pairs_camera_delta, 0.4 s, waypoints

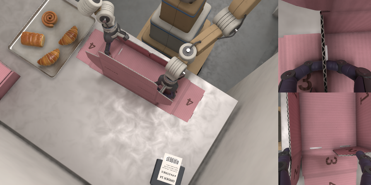R -99 -200 1360, 13 46 88, -58 76 -31, 126, tips 0 -75 146, 0 74 146. L 106 11 1387, -17 47 87, -84 -52 12, 0, tips 0 8 129, 0 -6 129. Base. Camera 1360, -1 -22 -98

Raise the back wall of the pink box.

R: position x=-3 y=+3 z=+4 rotation rx=+1.7 ry=+1.1 rz=-0.8 thumb thumb_x=+0 thumb_y=+1 thumb_z=+0 index index_x=+0 index_y=+0 index_z=+0 | L: position x=+2 y=-1 z=+7 rotation rx=+0.4 ry=+0.4 rz=+0.2 thumb thumb_x=+0 thumb_y=-17 thumb_z=-12 index index_x=+0 index_y=+25 index_z=-19 | base forward=+0 left=+0 turn_left=+0.0
